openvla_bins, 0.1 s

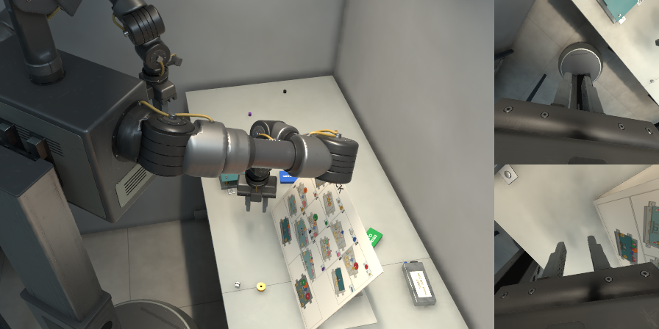R 28 128 1481, -1 69 72, 100 7 -6, 37. L -244 -146 1414, -1 69 72, 66 54 -51, 19. Base. Camera 1231, 1 -70 -72

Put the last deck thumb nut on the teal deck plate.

127 128 128 128 128 128 85 128 128 128 128 128 128 43 127 128 127
